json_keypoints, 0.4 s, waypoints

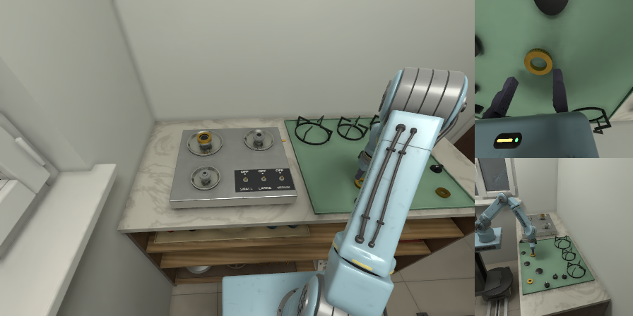R 484 -301 921, 0 0 -100, 0 100 0, 62. Base. Camera 20 180 1542, 68 -4 -73, -5 -100 0
{"arm": {"points": [484.3, -301.8, 1041.0, 483.8, -342.2, 920.8, 483.8, -260.5, 921.1]}, "base": [0.0, 0.0, 0.000]}

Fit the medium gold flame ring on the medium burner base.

{"arm": {"points": [485.0, -301.9, 1004.3, 484.4, -342.3, 884.1, 484.7, -260.6, 884.4]}, "base": [0.0, -0.1, 0.000]}
